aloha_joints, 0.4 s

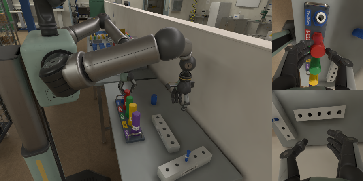R joints 112 25 -123 80 -71 24 63, 619 -203 220, 0 0 -100, 17 98 0, 55, tips 0 -37 145, 23 35 146, 0 35 147, -23 35 147. L joints 109 31 -117 120 -67 5 -11, 442 133 163, 1 0 -100, 99 -14 1, 43, tips 0 31 145, 23 -19 147, 0 -29 147, -23 -23 146. Torso joints 827. Base. Camera 84 -775 721, 37 79 -49, 91 -41 2
[1.901, 0.533, -2.042, 2.097, -1.176, 0.087, -0.197, 0.34, 0.000, 0.031, 0.145, 0.023, -0.019, 0.147, 0.000, -0.029, 0.147, -0.023, -0.023, 0.146, 1.958, 0.438, -2.140, 1.400, -1.233, 0.411, 1.106, 0.44, 0.000, -0.037, 0.145, 0.023, 0.035, 0.146, 0.000, 0.035, 0.147, -0.023, 0.035, 0.147, 0.827, 0.000, 0.000, 0.000]

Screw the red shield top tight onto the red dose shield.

[1.894, 0.532, -2.037, 2.093, -1.181, 0.086, -0.148, 0.34, 0.000, 0.031, 0.145, 0.023, -0.015, 0.147, 0.000, -0.029, 0.147, -0.023, -0.015, 0.147, 1.957, 0.437, -2.141, 1.399, -1.233, 0.411, 1.105, 0.43, 0.000, -0.037, 0.145, 0.023, 0.036, 0.146, 0.000, 0.035, 0.147, -0.023, 0.035, 0.147, 0.827, 0.000, 0.000, 0.000]
